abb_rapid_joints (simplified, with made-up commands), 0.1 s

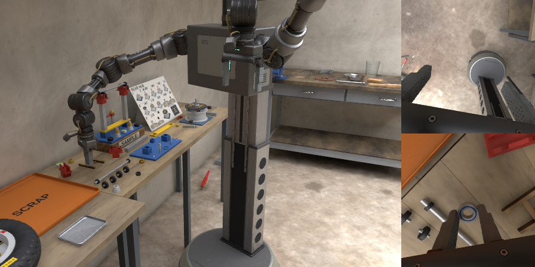R joints 68 39 -96 63 -64 -6 122, 559 -398 78, 1 0 -100, -15 -99 0, 30. L joints -27 140 38 112 -72 39 146, 448 374 540, 0 0 -100, 0 -100 0, 110. Torso joints 903. Base. Camera 1314 1018 785, -68 -64 -35, -68 73 0
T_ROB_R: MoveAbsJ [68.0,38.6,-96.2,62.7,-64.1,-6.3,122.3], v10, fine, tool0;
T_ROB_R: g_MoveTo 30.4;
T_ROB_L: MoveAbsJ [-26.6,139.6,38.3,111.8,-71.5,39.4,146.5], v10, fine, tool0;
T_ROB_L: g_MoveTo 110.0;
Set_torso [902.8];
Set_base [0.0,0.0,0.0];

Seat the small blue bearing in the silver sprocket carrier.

T_ROB_R: MoveAbsJ [73.5,41.3,-97.0,69.7,-68.8,-5.4,126.8], v300, fine, tool0;
T_ROB_R: g_MoveTo 0.2;
T_ROB_L: MoveAbsJ [-26.6,139.6,38.3,111.6,-71.6,39.5,146.3], v10, fine, tool0;
